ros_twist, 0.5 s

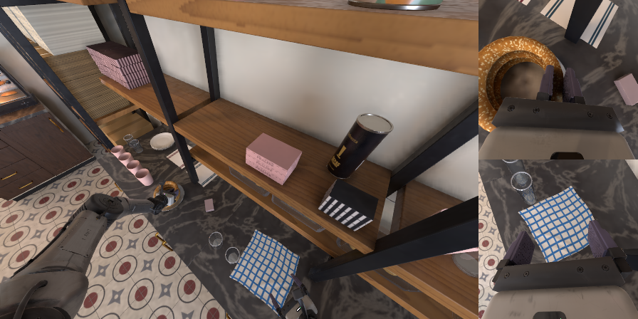R 333 -95 200, 46 66 -59, 88 -45 17, 94. L 473 623 85, 80 17 -57, 20 -98 -1, 19. Base. Head 29 49. Camera 229 37 953, 58 32 -75, 48 -88 0

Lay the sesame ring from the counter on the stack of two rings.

right_twist: {linear: {x: 0.000, y: 0.000, z: 0.000}, angular: {x: 0.00, y: 0.00, z: 0.00}}
right_gripper: {position: 0.094}
left_twist: {linear: {x: 0.000, y: -0.001, z: 0.000}, angular: {x: 0.00, y: 0.00, z: 0.00}}
left_gripper: {position: 0.057}
cmd_vel: {linear: {x: 0.000, y: 0.000}, angular: {z: 0.000}}
head: {pan: 0.00, tilt: 0.00}
